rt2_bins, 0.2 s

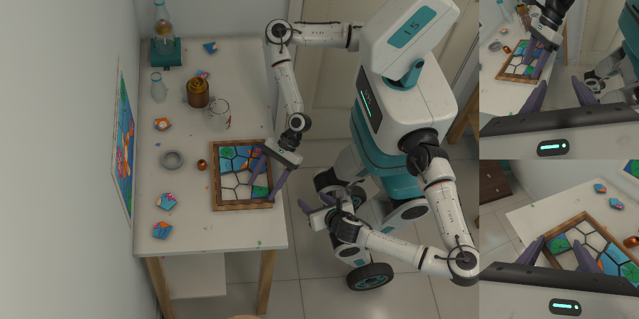R 474 76 834, 55 46 -69, 65 -76 1, 75. L 338 183 907, 13 -75 -64, -99 -17 0, 65. Base. Camera 737 962 2433, -11 -53 -84, -98 18 2

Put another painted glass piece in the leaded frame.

0 128 127 140 128 128 128 93 128 128 128 128 128 128 126 128 128 128
